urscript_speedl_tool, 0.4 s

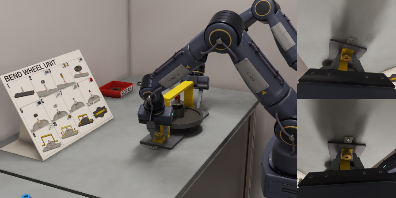R 172 628 1726, -12 88 -45, 97 0 -25, 39. L 33 629 1450, 12 88 45, -97 1 25, 38. Base. Camera 1527, 0 33 94, 100 1 0

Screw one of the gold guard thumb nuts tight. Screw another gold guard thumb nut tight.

speedl(in_tool([-0.002, -0.006, -0.001, -0.94, 0.00, -1.79]), a=5) # right
rq_move(165) # right
speedl(in_tool([0.000, -0.006, 0.003, -0.95, 0.00, -1.79]), a=5) # left
rq_move(168) # left
set_base([0.000, 0.000, 0.000])
